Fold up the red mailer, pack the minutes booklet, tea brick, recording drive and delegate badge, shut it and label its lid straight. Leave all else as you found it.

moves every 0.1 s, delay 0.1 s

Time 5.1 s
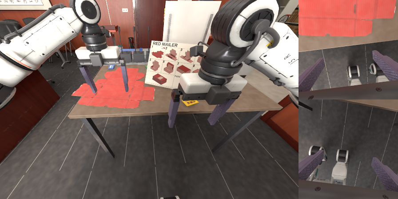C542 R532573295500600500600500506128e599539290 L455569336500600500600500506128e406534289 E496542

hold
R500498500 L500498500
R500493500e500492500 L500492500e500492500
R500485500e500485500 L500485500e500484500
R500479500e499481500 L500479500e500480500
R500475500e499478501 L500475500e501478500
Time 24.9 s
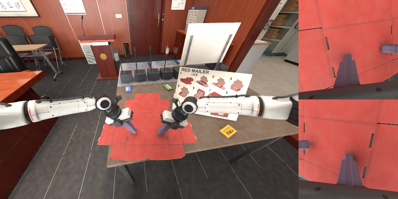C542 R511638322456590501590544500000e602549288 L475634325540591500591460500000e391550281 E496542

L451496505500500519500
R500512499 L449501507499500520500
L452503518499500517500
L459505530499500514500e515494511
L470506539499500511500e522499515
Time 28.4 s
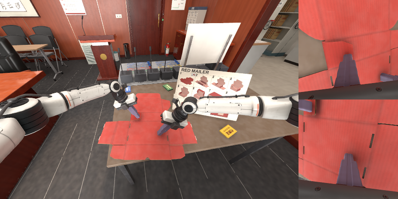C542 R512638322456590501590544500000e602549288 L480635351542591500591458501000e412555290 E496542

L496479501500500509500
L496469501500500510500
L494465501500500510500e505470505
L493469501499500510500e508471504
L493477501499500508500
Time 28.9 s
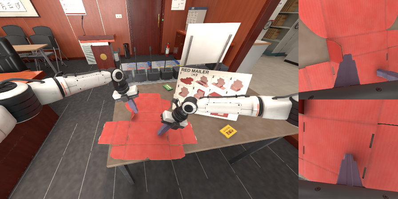C542 R511638323456590501590544500000e602549288 L477620351527596501596473501000e413544292 E496542

L495488501499500505500
hold
hold
hold
hold
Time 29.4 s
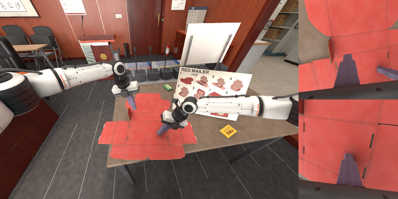C542 R511638322456590501590544500000e602549288 L476615351521598500598479501000e416538293 E496542

hold
L499502502
hold
L500502502
hold
hold
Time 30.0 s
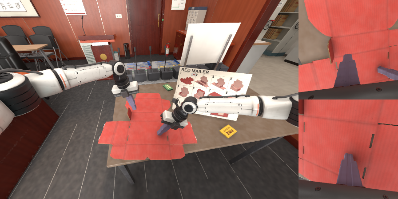C542 R511638322456590501590544500000e602549288 L476615352521598500598479501000e416538293 E496542

hold
L493504493500501501500
L486508483
L479511473500500502500
L475513466500501503500
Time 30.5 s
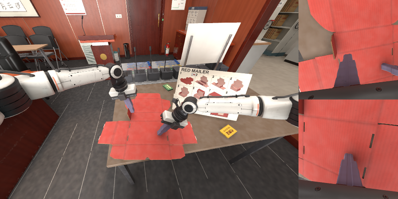C542 R511638322456590501590544500000e602549288 L471617346519598501598481500000e411538292 E496542

L472514463499501503500
L471514463499501503500e467498481
L470516465499501504500e471495481
L469517467499500504500
L467517468499500505500
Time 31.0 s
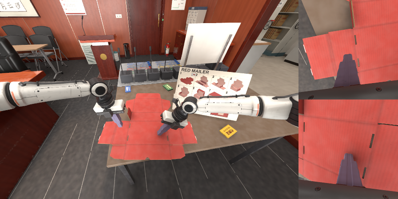C542 R511638322456590501590544500000e602549288 L455625326513599501599487499000e392537282 E496542

L468518468499500506500
L477519465499500506500
L487518463499500506500
L494514468499500505500
L499511477499500503500e498501498
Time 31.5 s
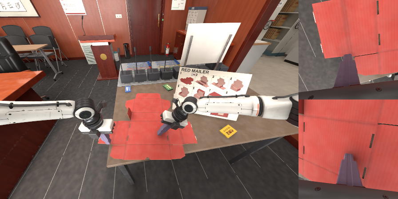C542 R511638323456590501590544500000e602549288 L443634306502600501600498499000e381538272 E496542

L500513488499500502500e503503504
L501515497e505504505
L503510500e505503505
L506503501e504502504
L508501502
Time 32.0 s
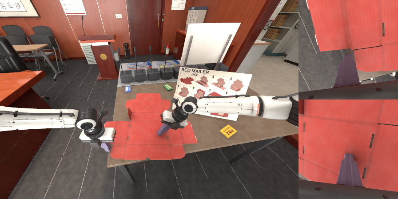C542 R511638323456590501590544500000e602549288 L443639301500600501600501499000e381540273 E496542

L508500502500500499500
L506500501500500493500
L506499501500501485500
L507498501499501478500
L508497501499500475500
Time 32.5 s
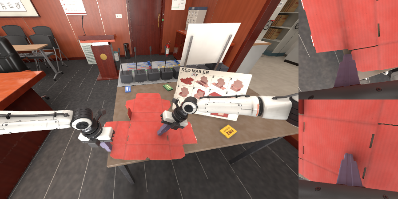C542 R512638322456590501590544500000e602549288 L445639301513599500599487499000e378541270 E496542

L509494501500500476500
L512490501501500479500
L516484502
L521480503501500499500
L530480503501500506500e514488525
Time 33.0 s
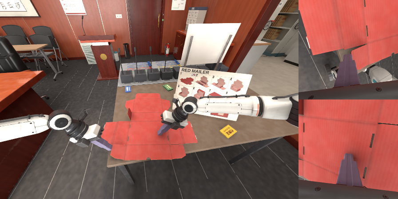C542 R512638323456590501590544500000e602549288 L448634301542591499591458499000e368545255 E496542

R498512498 L535485503500501509500e522485537
L538494502500501510500
L532500502500500510500
L528503501
L527508501500500497500
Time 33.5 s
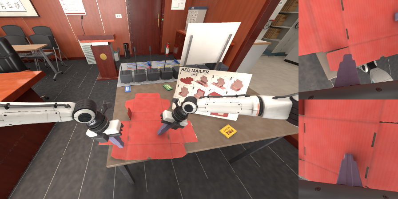C542 R511638323456590501590544500000e601549288 L465628301525597500597475498000e381538273 E496542

L530510501500500492500
L532509501500500490500
L523511501500500489500
L511514501500500490500e496513495
L503510501
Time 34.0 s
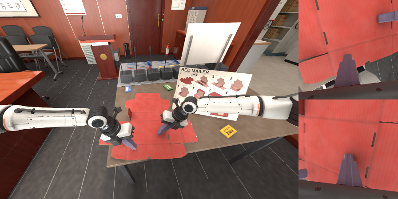C542 R512638323456590501590544500000e601549288 L479634301539592499592461499000e386545278 E496542

L500502501
L499490501500500504500
L496478501500500509500
L495469501500500510500
L494465500500500510500
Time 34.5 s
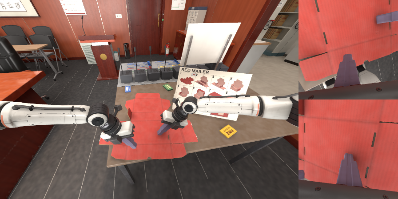C542 R512638323456590501590544500000e602549288 L478628301534594500594466499000e387543278 E496542

L493468501500500510500
L493476501499500509500e508476505
L495488501499500505500
L498497501
hold
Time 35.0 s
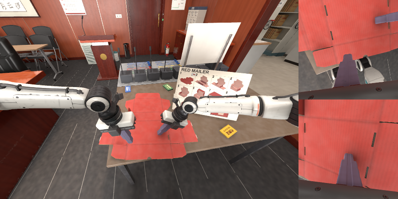C542 R512638323456590501590544500000e602549288 L475615301521598500598479499000e391531281 E496542

hold
R498514497 L490505501
R498515497 L479510500500499499500
L467515500
R499515497 L459518500500499499500
L456520499500499498500
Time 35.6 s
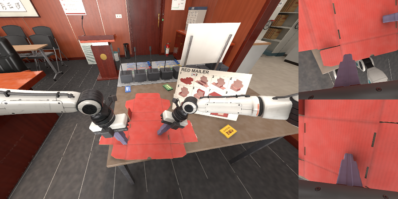C542 R512638323456590502590544500000e602549288 L467619301521598500598479500000e384533276 E496542

L456521499500499498500
L464525500e481508475
L474529501499499499500e490507486
L486528501
L495523501500500499500
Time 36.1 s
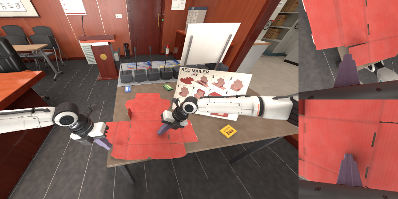C542 R512638323456590501590544500000e602549288 L446631300525597501597475501000e371539261 E496542

L502515501
L505507502
L506503502500499498500
L507501502500500496500
L507499501500500492500
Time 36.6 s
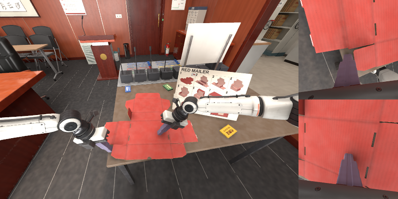C542 R512638323456590501590544500000e602549288 L447638300527596501596473502000e372542262 E496542

L507498501500500488500
L509495501500500487500
L511492501500500489500
L515488501500500495500
L520485501500500503500
